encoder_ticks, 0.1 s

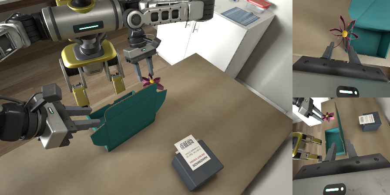R joints 105 30 -89 55 -36 90 -71, 530 -97 259, -18 74 -64, 97 23 0, 32. L joints 110 44 -88 137 -92 97 103, 349 144 150, 40 9 -91, 20 -98 0, 44. Torso joints 298. Base. Camera 793 -90 642, -54 30 -78, 42 91 6
3242,2394,1034,2679,1642,3071,1239,32,3300,2549,1050,3607,1005,3148,3225,44,298,0,0,2048

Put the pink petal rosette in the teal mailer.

3241,2394,1034,2679,1642,3071,1239,32,3287,2403,1017,3531,980,3134,3306,43,298,0,0,2048
